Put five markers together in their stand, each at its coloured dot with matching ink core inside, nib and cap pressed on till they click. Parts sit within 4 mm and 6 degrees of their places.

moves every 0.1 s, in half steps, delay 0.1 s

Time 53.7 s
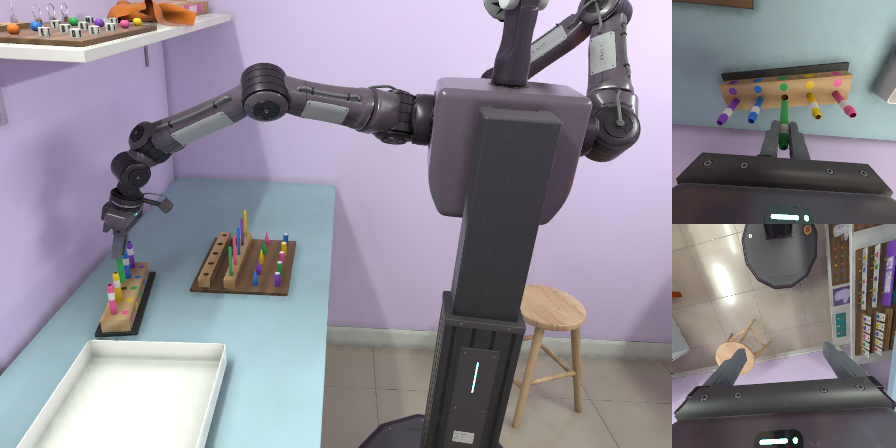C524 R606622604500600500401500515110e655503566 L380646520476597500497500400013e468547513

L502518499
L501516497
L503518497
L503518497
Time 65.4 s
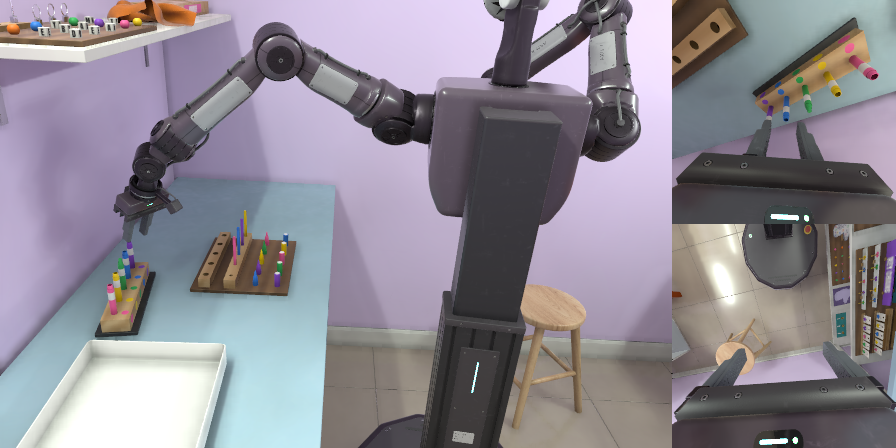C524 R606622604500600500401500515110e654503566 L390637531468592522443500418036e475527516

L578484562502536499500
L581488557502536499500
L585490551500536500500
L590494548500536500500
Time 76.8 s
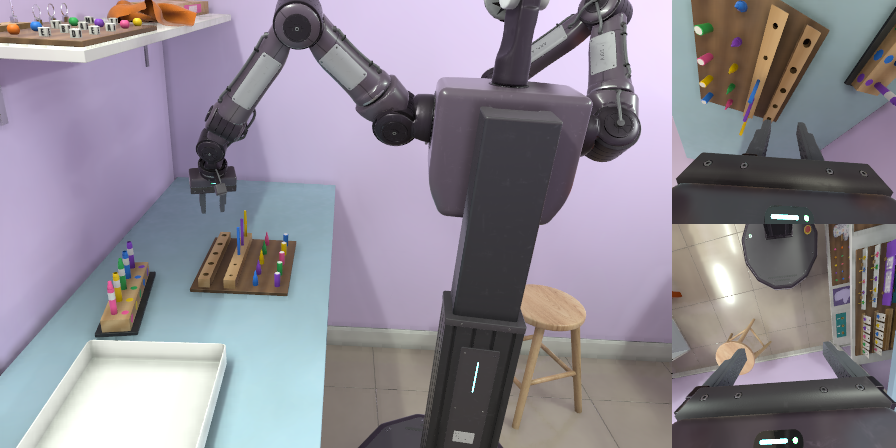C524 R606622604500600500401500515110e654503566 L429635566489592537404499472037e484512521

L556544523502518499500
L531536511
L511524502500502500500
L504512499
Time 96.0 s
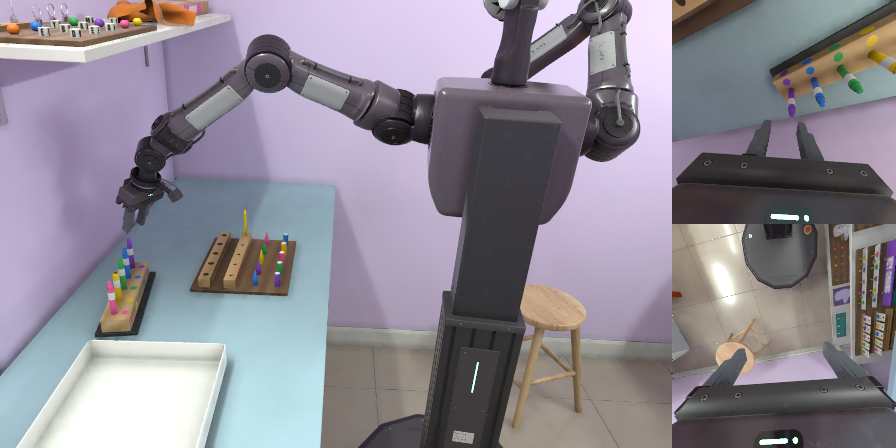C524 R606622604500600500401500515110e655503566 L381639549466592517456500410037e470532523

L578474562502534499500
L579484564502536499500e520464508
L579488564500536500500
L579492564500536500500
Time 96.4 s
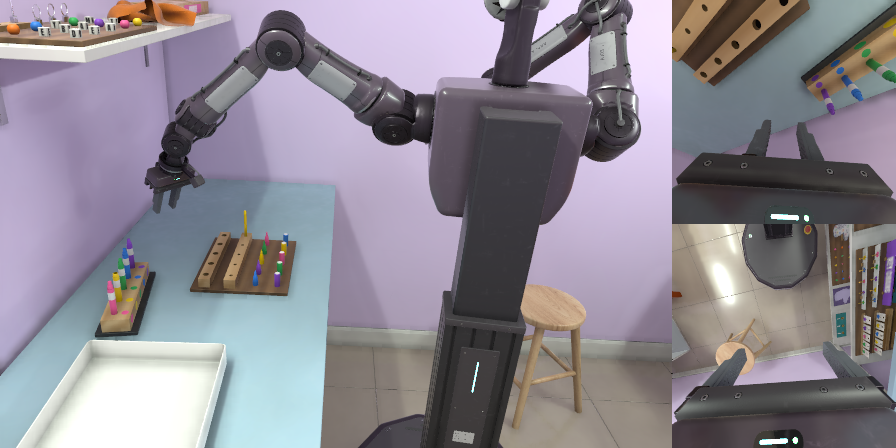C524 R606622604500600500401500515110e654503566 L398633563471592526434500425037e476521523

L581494565502536499500
L581498563502536499500
L578500562500536500500
L579504564500536500500
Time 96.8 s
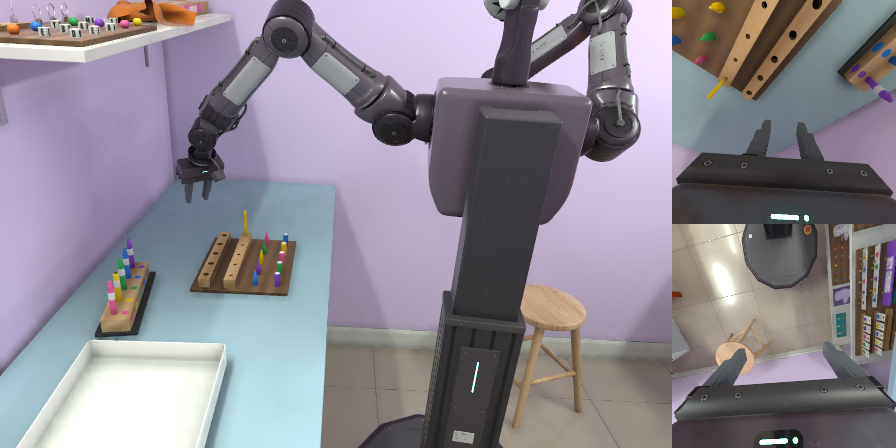C524 R606622604500600500401500515110e654503566 L415632578479592533416500446037e479516524

L579510564500536500500
L578520562500534500500e491504530
L575528559500532500500e486512534
L560540545501526497500e481524530
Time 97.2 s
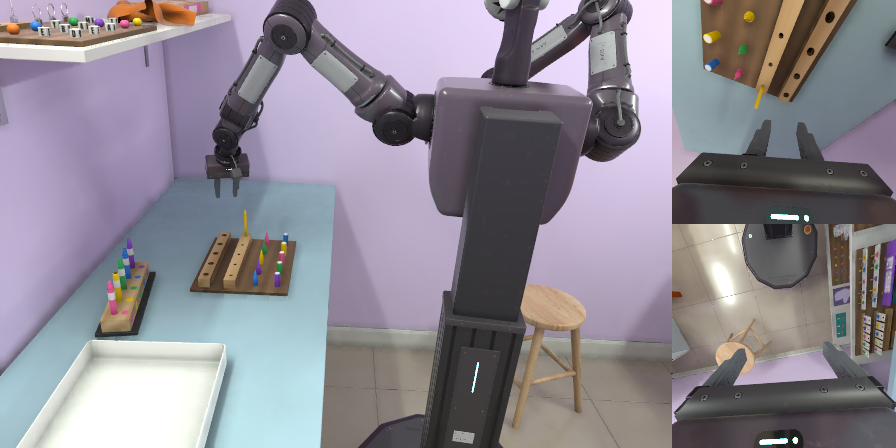C524 R606622604500600500401500515110e654502566 L433635593488592537404499471037e479515529

L539546529502518499500
L522536514500510500500
L508520504
L501510497
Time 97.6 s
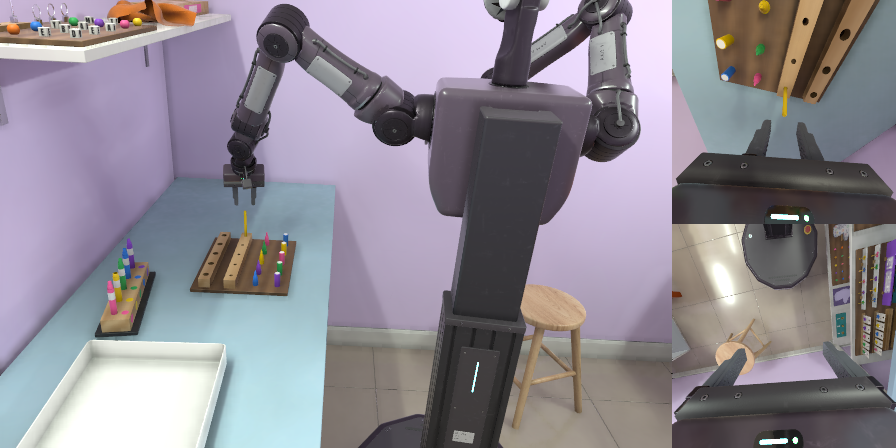C524 R606622604500600500401500515110e654503566 L442644601494592538401500485037e475521534

L501504497
hold
hold
L501498497
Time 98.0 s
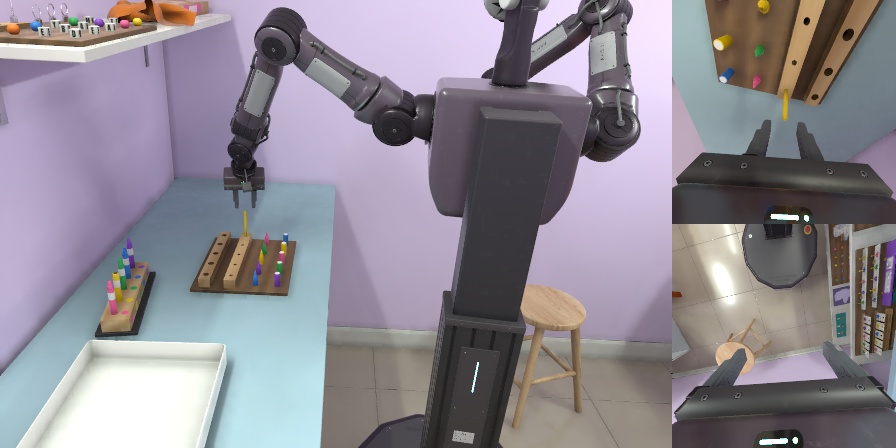C524 R606622604500600500401500515110e655503566 L442646601494592538401500485037e474522535

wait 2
L503510497500500500482
L501520497
L501522497
L501518497
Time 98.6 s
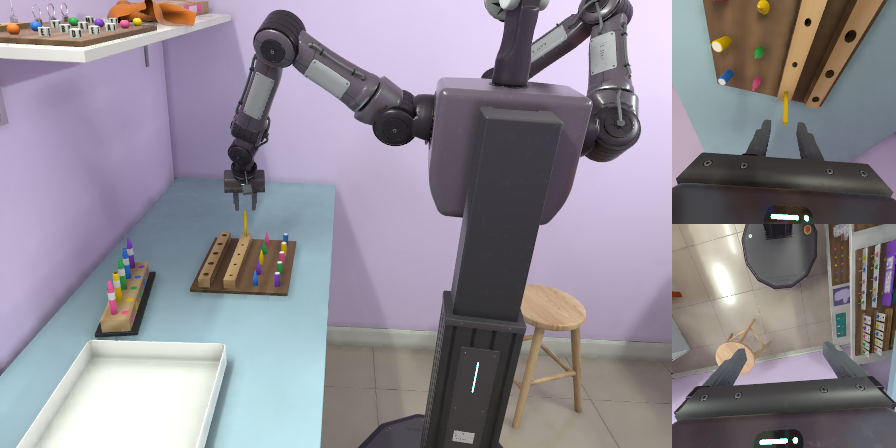C524 R606622604500600500401500515110e655503566 L442649601494592538401500485032e473524536

L501510497
hold
hold
L501496497503500501488
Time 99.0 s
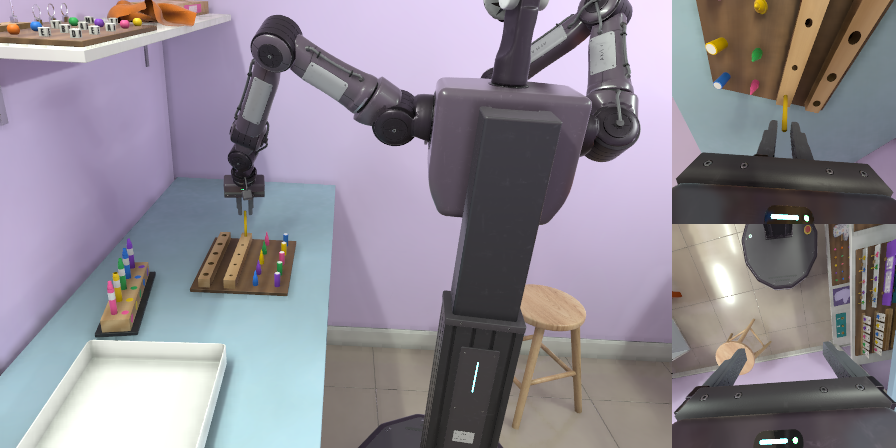C524 R606622604500600500401500515110e655503566 L442652601494592538401500485019e472526537

hold
L501498497500500500500
hold
hold
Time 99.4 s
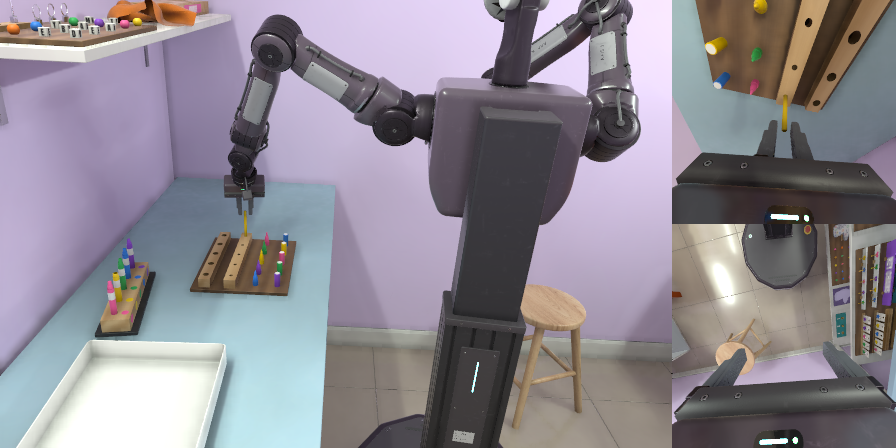C524 R606622604500600500401500515110e655503566 L442651601494592538401500485019e472525536

hold
L501496497
L501486497
L501474497500500500497
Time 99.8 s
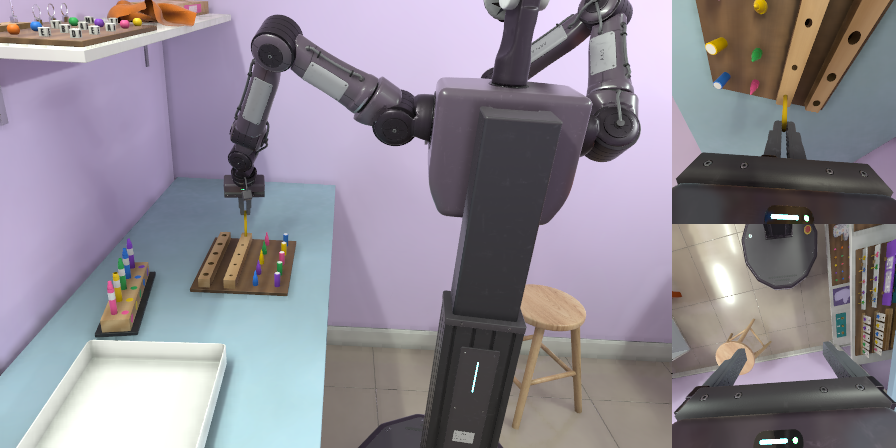C524 R606622604500600500401500515110e655503566 L442651601494592538401500485007e472525536

L501458497
L501444496
L487432487500496500500
L471428478500490500506
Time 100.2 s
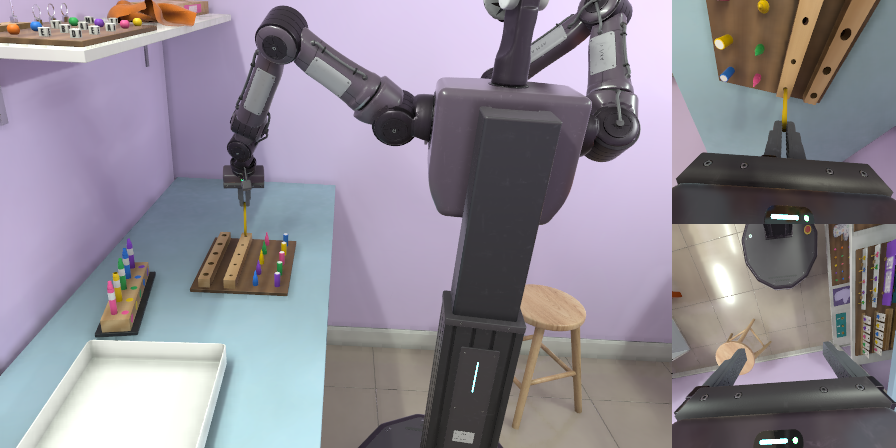C524 R606622604500600500401500515110e655503566 L442643601494592538401500485006e476520533

L451434462500484500500
L434444449500478500500
L427452440502474499500e515486482
L428458436500474500500
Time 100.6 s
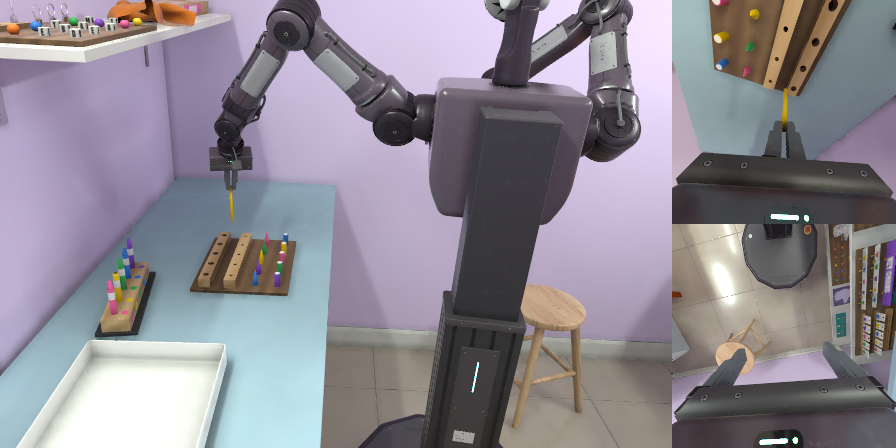C524 R606622604500600500401500515110e654503566 L431628593489592537404500473006e481513527

L430460431500474500500
L433462428500474500500
L436466423500474500500
L441468419500474500500
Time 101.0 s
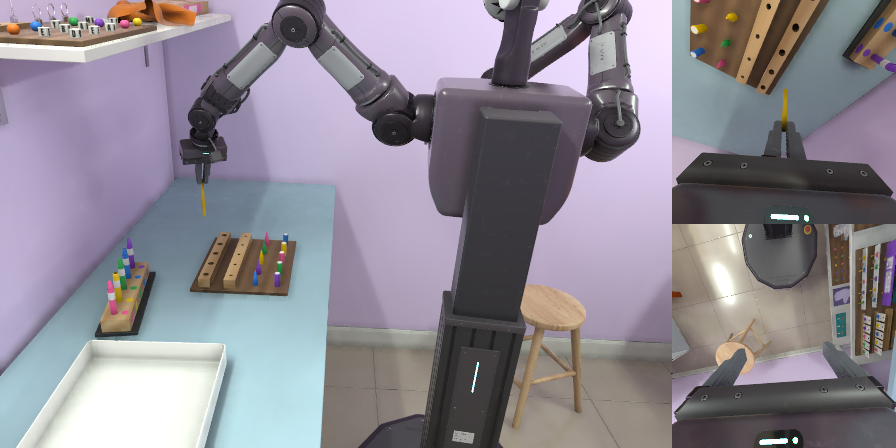C524 R606622604500600500401500515110e655503566 L415620578483592535411500454007e484511522

L446470415501474502500
L449472412501472502500
L454474408500472500500e504502486
L459476404498474501500
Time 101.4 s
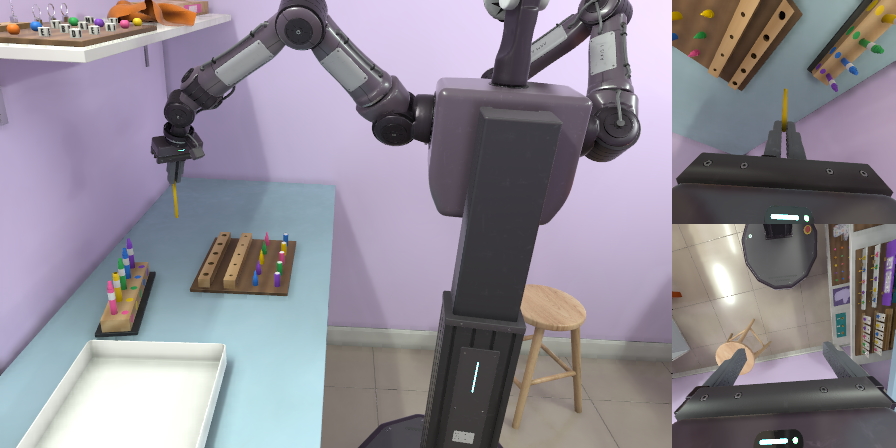C524 R606622604500600500401500515110e655503566 L402614559476592531423500437007e486512516

L465478402498474501500
L470480400500472500500
L477486396500472500500
L481492394500472500500e502506480
